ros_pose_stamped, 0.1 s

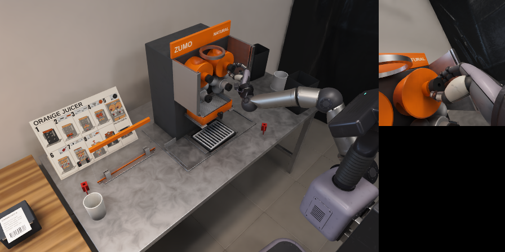R 686 -61 1125, 99 15 0, 13 -88 45, 26, tips 11 18 104, 19 57 105, 4 56 104, -9 36 47. Base. Camera -126 694 1775, 62 -40 -68, -54 -84 0
pose: {position: {x: 0.6856, y: -0.0613, z: 1.1251}, orientation: {x: 0.672, y: 0.215, z: 0.699, w: 0.114}}
gripper: {position: 0.0260}
thumb: {thumb_x: 0.0115, thumb_y: 0.0179, thumb_z: 0.1043}
index: {index_x: 0.0193, index_y: 0.0571, index_z: 0.1053}
middle: {middle_x: 0.0039, middle_y: 0.0559, middle_z: 0.1045}
ring: {ring_x: -0.0089, ring_y: 0.0363, ring_z: 0.0472}
base: {forward: 0.0000, left: 0.0000, turn_left: 0.000}

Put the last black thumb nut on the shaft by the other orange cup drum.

pose: {position: {x: 0.6867, y: -0.0613, z: 1.1236}, orientation: {x: 0.707, y: 0.001, z: 0.700, w: -0.102}}
gripper: {position: 0.0113}
thumb: {thumb_x: 0.0151, thumb_y: 0.0457, thumb_z: 0.0950}
index: {index_x: 0.0178, index_y: 0.0434, index_z: 0.1013}
middle: {middle_x: 0.0041, middle_y: 0.0412, middle_z: 0.0984}
ring: {ring_x: -0.0088, ring_y: 0.0363, ring_z: 0.0472}
base: {forward: -0.0001, left: 0.0001, turn_left: 0.000}
